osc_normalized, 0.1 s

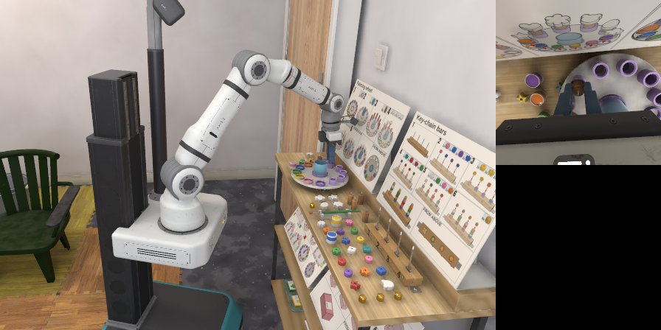R 545 396 70, 10 3 -99, 30 -95 0, 17. Base. Camera 473 -1038 655, -16 90 -41, 98 18 2

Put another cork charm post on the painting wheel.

[0.000, 0.000, 0.000, 0.000, 0.000, 0.000, 0.76, 0.000, 0.000, 0.000]
